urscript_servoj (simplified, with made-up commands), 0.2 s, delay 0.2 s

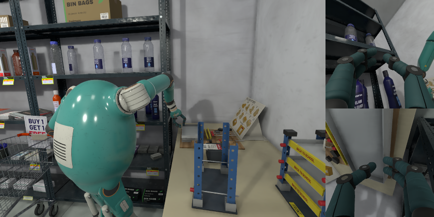R joints 115 14 -138 57 -65 43 116, 652 -74 102, 42 -19 -89, -47 79 -39, 13, tips 0 -16 145, 12 14 146, -12 14 146. L joints -15 46 -19 127 35 61 54, 292 253 322, 50 -26 83, -5 -96 -27, 12, tips 0 15 146, 12 -14 147, -12 -14 147. Torso joints 480. Base. Camera -521 -823 539, 76 61 -21, 62 -79 -3
right: servoj([2.0016, 0.2412, -2.4122, 0.9942, -1.1337, 0.7520, 2.0259])
right: rq_move(229)
right: set_thumb([0.000, -0.016, 0.145])
right: set_index([0.012, 0.014, 0.146])
right: set_middle([-0.012, 0.014, 0.146])
left: servoj([-0.2561, 0.7963, -0.3365, 2.2194, 0.6062, 1.0658, 0.9429])
left: rq_move(230)
left: set_thumb([0.000, 0.015, 0.146])
left: set_index([0.012, -0.014, 0.147])
left: set_middle([-0.012, -0.014, 0.147])
set_torso([0.480])
set_base([0.000, 0.000, 0.0000])

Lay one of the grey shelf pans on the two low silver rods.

right: servoj([1.8896, 0.2368, -2.3179, 0.8986, -1.2572, 0.7871, 2.0315])
right: rq_move(228)
right: set_thumb([0.000, -0.016, 0.146])
right: set_index([0.012, 0.015, 0.146])
left: servoj([-0.2569, 0.7948, -0.3391, 2.2159, 0.6060, 1.0661, 0.9440])
left: set_index([0.012, -0.014, 0.146])
